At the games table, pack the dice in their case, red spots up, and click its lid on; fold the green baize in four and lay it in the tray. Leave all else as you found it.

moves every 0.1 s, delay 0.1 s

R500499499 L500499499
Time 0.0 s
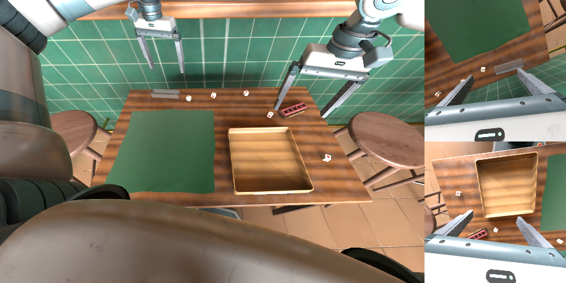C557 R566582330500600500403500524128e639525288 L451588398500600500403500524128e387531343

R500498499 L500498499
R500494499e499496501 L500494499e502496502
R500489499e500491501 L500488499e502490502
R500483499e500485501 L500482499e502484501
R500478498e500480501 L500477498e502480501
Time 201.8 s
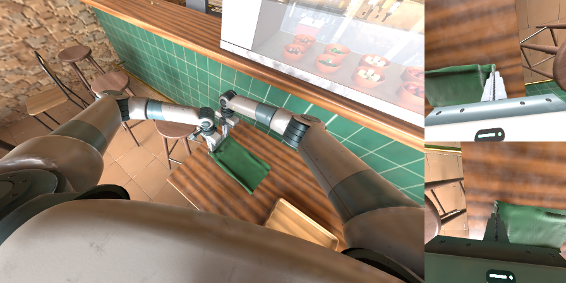C557 R520679374502600492571493429002e578594318 L499679350509600499430507571002e412590347

hold
hold
R500498499
hold
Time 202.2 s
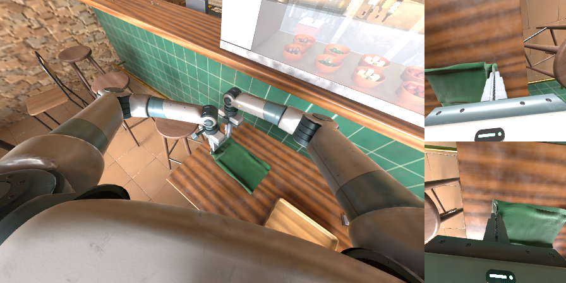C557 R522676372501600491571493430002e581593318 L501675349509600499430507571002e413589347

hold
hold
hold
R499500499
hold
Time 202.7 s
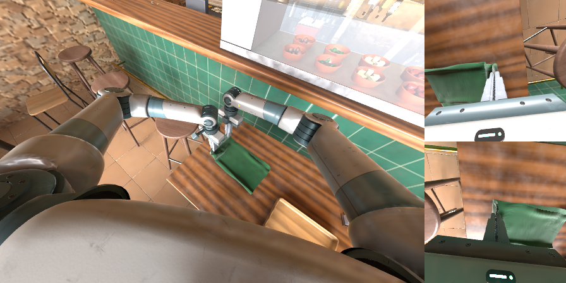C557 R522675372501600491571493430002e581593318 L501675349509600499430507571002e413589347

hold
hold
hold
R507491492 L506491493
R513481484 L513481485501500501500
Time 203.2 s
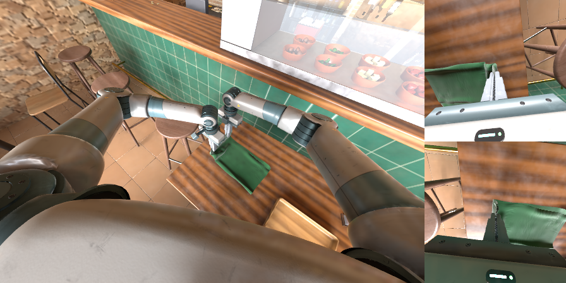C557 R522675371501600491571493430002e581593318 L501675348509600499430507571002e413589347

R523467474501500501500 L522467475
R531458465 L530458466
R538454458501500501500 L535454460501500501500
R541457454500500501500 L538457456501500502500e549490512
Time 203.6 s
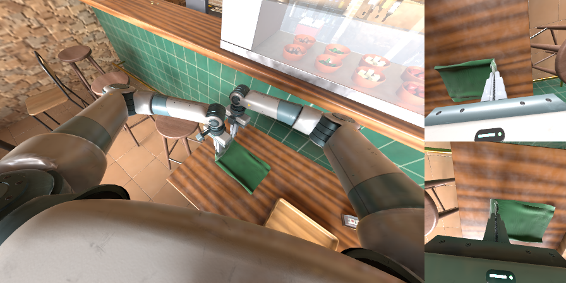C557 R531663361500600494571496429002e598589313 L510662338508600500430506571002e421586350

R544471450500500501500 L540471453502500502500e557495509
R545488449500500501500 L542488451
R544509449500500501500 L542510452501500501500
R541525453500500501500 L539526455501500501500
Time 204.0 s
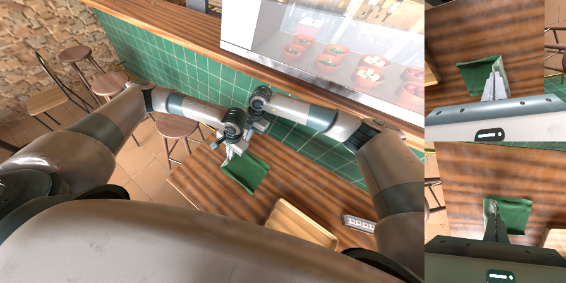C557 R546657345499600495571498429002e618587302 L524657323506600502429503571002e441587352

R539537455500500501500 L537537458501500501500
R536542459 L534541460501500501500
R532542463501500501500 L530542464
R527540468 L526540469501500500500e534527479
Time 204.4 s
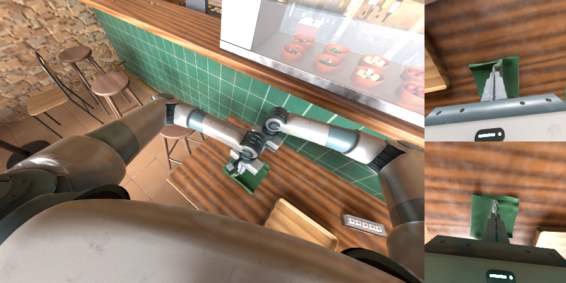C557 R559672329497600496571499429002e630593287 L537672307504600503429501571002e458599345

R521537475501500501500 L520537476
R516535481 L515534482501500500500
R512532486 L511532487
R509527490 L509528490
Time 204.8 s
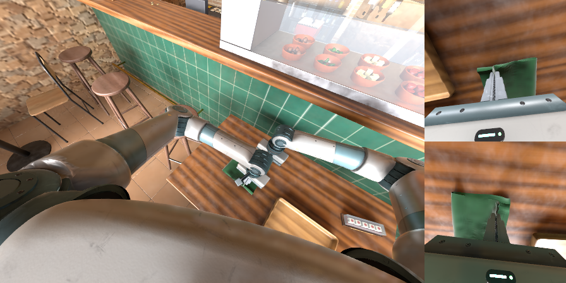C557 R565683323496600496571500429002e634598278 L542683302503600504429500571002e465606339

R506518493 L505518493
hold
hold
L499500500
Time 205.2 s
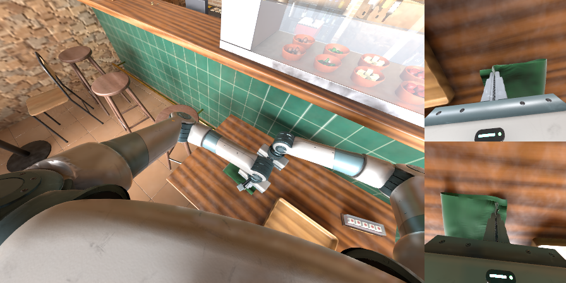C557 R566687322497600496571500429002e635600275 L543687300504600504429500571002e467609337

L499500500
hold
hold
R498501499500500500514 L498499499500500500514
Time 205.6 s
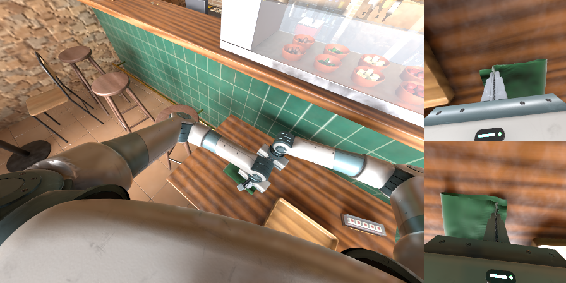C557 R567687322497600496571500429002e635600275 L544688300504600504429500571002e467609337

R499502498500500500526 L498499499500500500534
R503503494 L501497497
R509502489 L504495494500500500508
R513501485 L508491491
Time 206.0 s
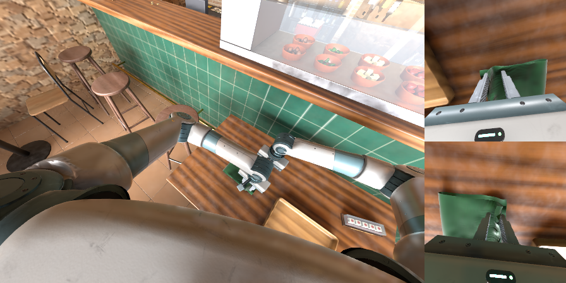C557 R568688319497600496571500429028e636600273 L544687299503600504429500571044e467609336

R515500483e513492486 L510488489
R515499484 L513484487
R515499485 L515482485
R513498486 L518481481
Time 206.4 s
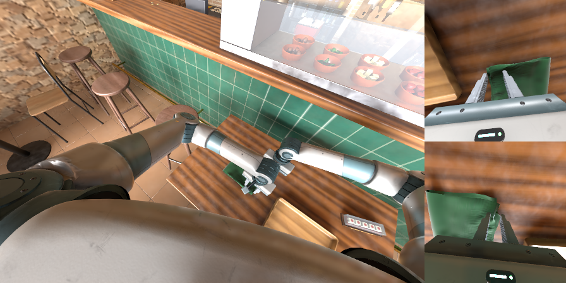C557 R573689315496600497571500429028e640598268 L548683296503600504429500571044e472609335

R512495486500500500520 L519482479500500500504
R508483489 L514481483e522492496
R505468493 L508479490
R501454498 L502474497
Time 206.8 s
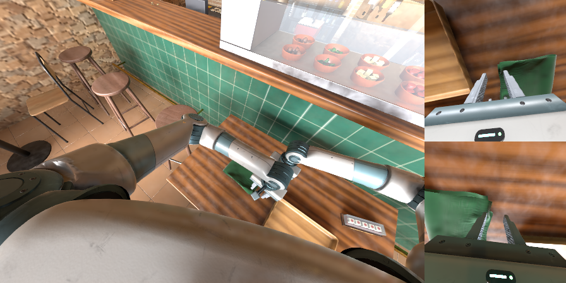C556 R576684311496600497571501429048e644594264 L553676290503600504429499571048e480606333

R497448502 L497472502
R485457515499500499500 L485478514500500499500
R471472529498500499500e480495542 L471486528499500499500
R457488544 L457495542499500498500
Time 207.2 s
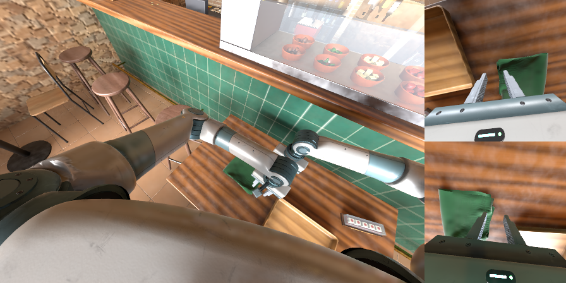C556 R571669318497600496571500429048e643589271 L548668296504600503429500571048e475603338

R448496553498500498500 L449500551498500498500
R445500557498500498500 L445502555e425486525
R444502557498500498500 L444503554498500499500e425484520
R447505554499500498500 L447505551498500499500e428485514
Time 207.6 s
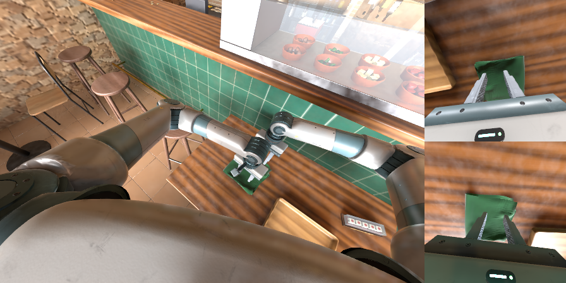C557 R556669334499600493571496429048e627593291 L533669312506600501429503571048e452599346

R452510548 L452510546499500499500e434489508
R465517535500500499500 L465518534499500499500e452497501
R479523521 L478524520e471504497
R492520508 L491520508
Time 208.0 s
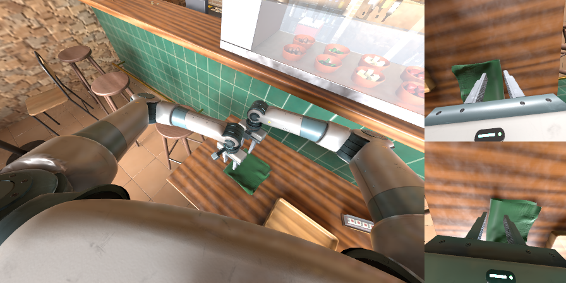C557 R543676348500600491571494430048e611596303 L520676326508600499429506571048e435597347

hold
hold
R500500499 L500499499
hold
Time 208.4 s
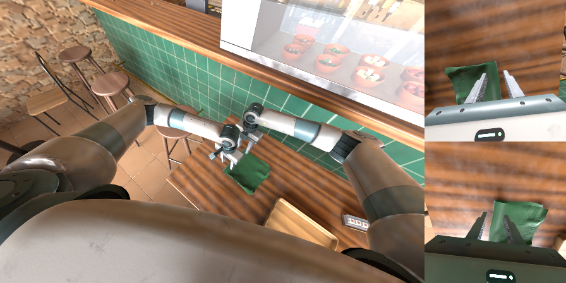C557 R542677349500600492571494429048e609597303 L519677326507600500429505571048e433598347

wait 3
R499499499
L499499500
hold
hold
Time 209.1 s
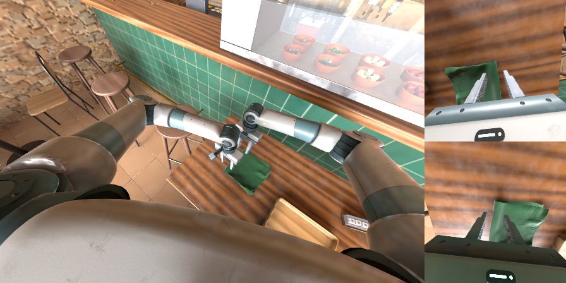C557 R542677349500600492571495429048e609597303 L519677326507600500429505571048e433598347

hold
hold
R499508493 L500508494
R499517487 L501518489
R499528484 L501528486
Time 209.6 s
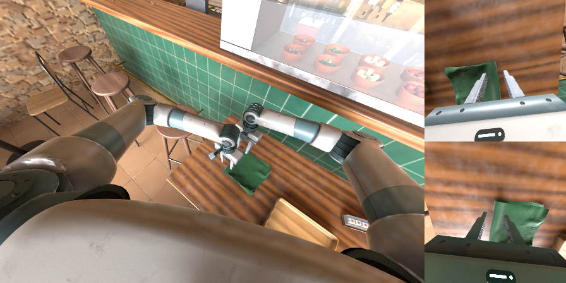C557 R542679348500600492571494429048e609599302 L519679326507600500429505571048e433599346

R499532486 L501532488500501499500
R499530491 L500530492
R499524494500501499500 L500524495
R500514497 L501514497
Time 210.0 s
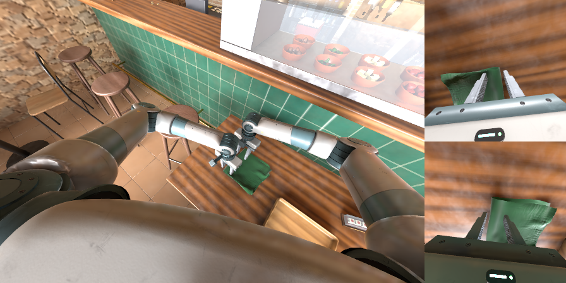C557 R541689344500600492571494429048e608604300 L519689322508600499430506571048e434606343

R502506496499500499488 L502506496500500499488
R504505494498500498500 L504505494498500498500
R506505492497500497476 L507505491497500497480
R508505490496500497500 L510504488496500496500
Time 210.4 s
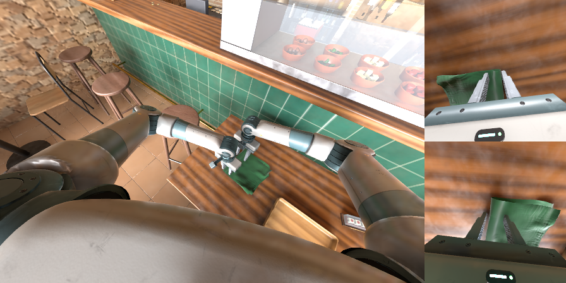C557 R542691344501600493570494429049e608604300 L520691323508600500430505571027e435606343

R509505489496499497464 L512504487496500496490
R511505487495500497500 L513504485495500495490
R511505488496500497493 L512504486496500495491
R509505490496500497493 L510504488496500496491
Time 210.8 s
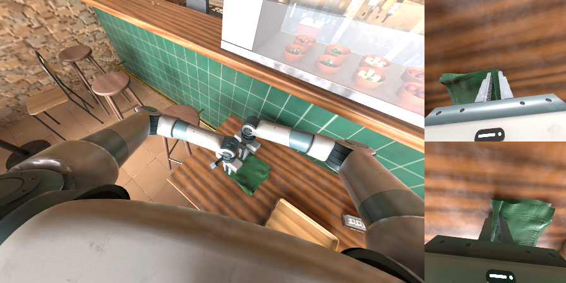C557 R544690342503599490570491429013e609604299 L522690321509600498430508571014e436607342

R507504492497500498494 L507504491497500497493
R506503493498500499494 L506503493497500497493
R506501494498500499494 L506500492498500497493
R507492493 L507492491498500497493e500496502
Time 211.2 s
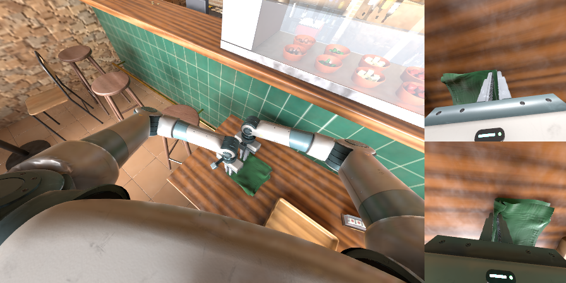C557 R545690341504599489570489430012e609604299 L523690320511599496430510571013e435607342

R508481492 L507481491499500498494
R509467490 L509467491499500499494
R512459487 L512459487
R513458486 L513459485
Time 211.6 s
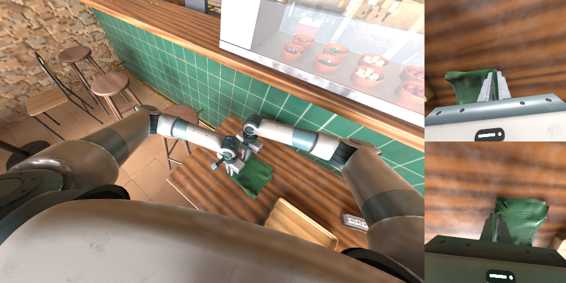C557 R547684338505599488570488430012e613600299 L525684317513599495430512571012e436604344

R513464486 L513464486
R509476491 L508476491
R504488495 L504488495
hold
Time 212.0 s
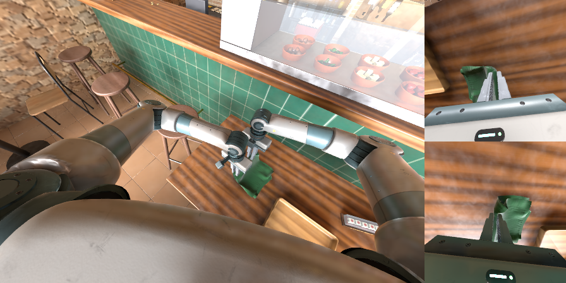C557 R551672334505599488570488430012e618596298 L529672313512599495431512571012e441601346

hold
hold
hold
hold
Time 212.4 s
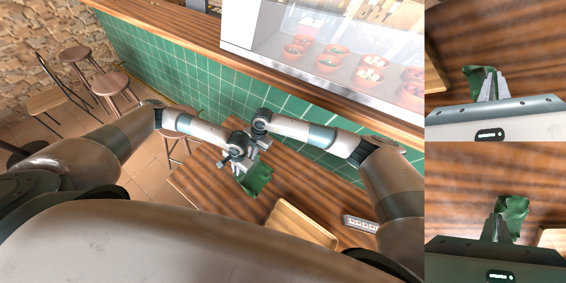C557 R551672334505599487570487430012e618596298 L529672312512599495431512571012e441601346

L499500499
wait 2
R496506502 L496507502
R493514505e491504505 L493514505
R490522508 L490522508
R489526510 L488526510
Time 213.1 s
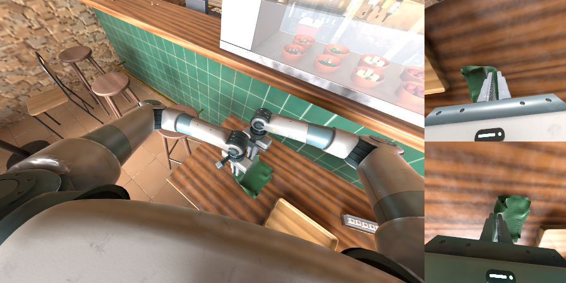C557 R549675335505599487570487430012e616597299 L527675314512599495431512571012e439603345

R488528511 L488529510
R489528510 L488529510e487507495
R491525507 L492526507
R495521504501501500510 L495521504501500499510
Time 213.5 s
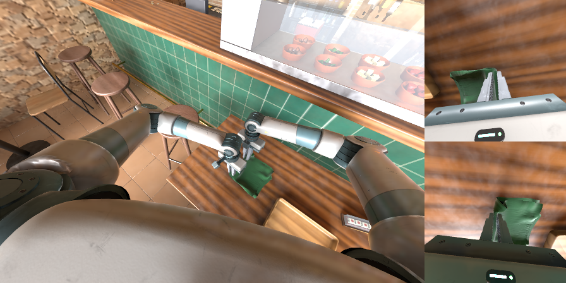C557 R546685339505599487570487430012e610601300 L524685317512599495431513571012e435605343

R495513505501501500504 L494513504501500500503
R492505507501500500504 L492505506500500500505
R489499510 L489499511500500500500
R487494511500500500526 L487494512500500500532
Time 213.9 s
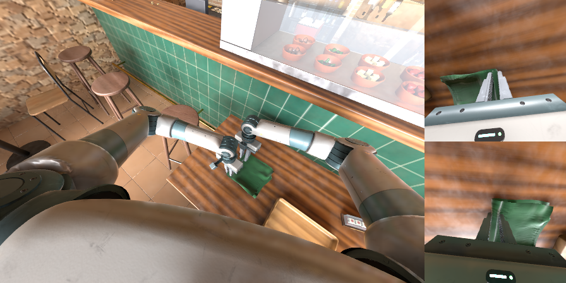C557 R543690342505599487570487430022e606603301 L521690320513599495431513571026e432606342

R491485508501500501500 L490485508502500501500
R495475503503500503500 L495476503503500503500
R500469500504500504500 L500469499504500504500
R502469498504500504500 L502469498504500504500
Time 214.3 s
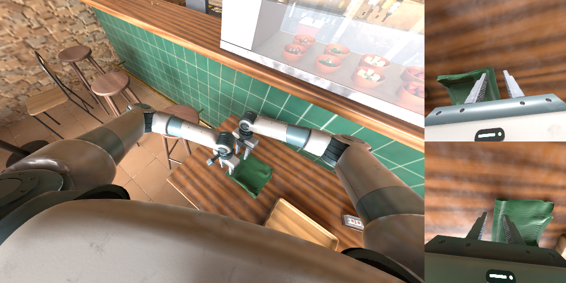C557 R541684344504599489570490429048e608600302 L519684322511599497430510571048e432602344

R502478498503500503500 L502477498
hold
hold
hold
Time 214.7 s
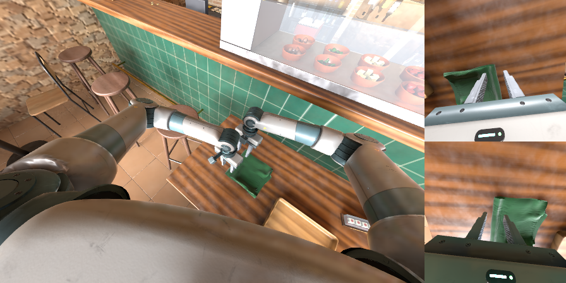C557 R541678344500600493570494429048e610598302 L519678322508600500430506571048e433600346

R499499499
hold
hold
R502508497 L503509495e505503499
R504518495499500499500 L507519491
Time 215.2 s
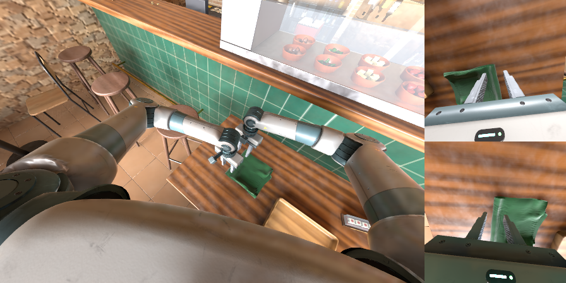C557 R541678344500600493570494429048e611599301 L520678322508600500430506571048e434600346

R505529493 L509529490499500500500
R505533494 L508532491499500499500
R503530495 L505530494
R501523498 L502523496
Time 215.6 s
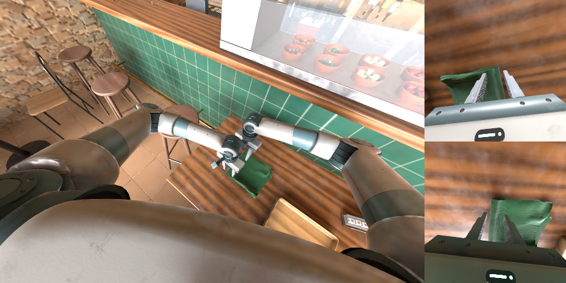C557 R543688342501600491570493429048e609603299 L522688319508600499430507571048e436606343

R501513497500500499500 L501514497
R502506496499500499489 L502507497499500499488
R505506494498500498500 L504507495498500498500
R508506492496500497488 L510506489496500496487
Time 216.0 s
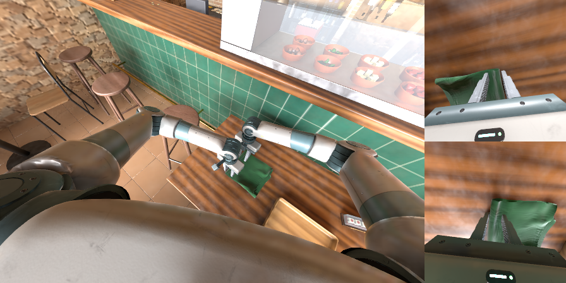C556 R544691342502600492570493429037e610605299 L523691320508600500430506571037e438607343

R509506490496500497500 L511506487496500495500
R511506488496501497490 L513506484495500494490
R513506486495501497490 L515506483495501494490
R513506486495501497491 L513506484495500495490
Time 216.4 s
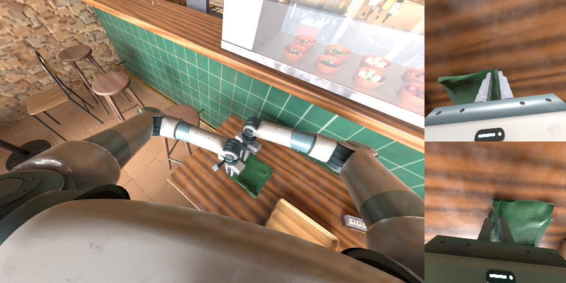C557 R545690341503599490570491429017e611604298 L524690318509600498430508571020e439608342

R512506488496500497491 L512506485495500495490
R509506491496500497494 L510506488496500495493
R507506494497500498494 L505506493497500497494
R505506495497501498494 L504506494498500498495
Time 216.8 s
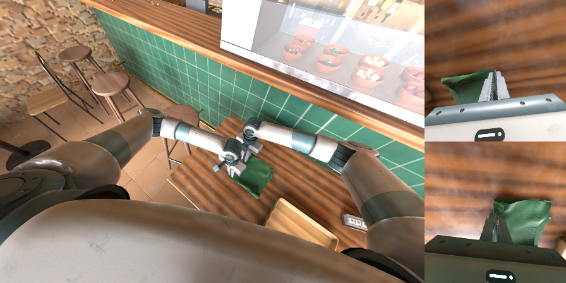C556 R546690340505599488570488430011e610604299 L526690316513599495431512571004e438609342

R506506495498501498494 L502506498
R506506495498501498494
hold
L502506498499500499490
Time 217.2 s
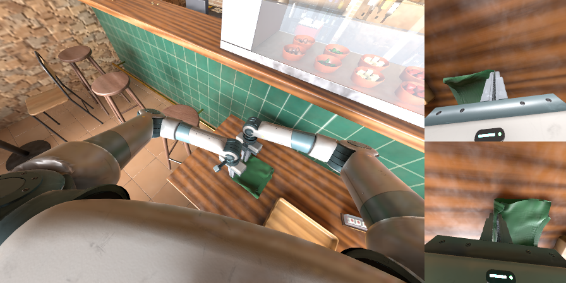C556 R546690340505599488570488430011e610604299 L527690316513599494431513571003e438609341

hold
hold
R505504495 L501504498500500499500
R506501495 L502501497
R507492494 L503493496
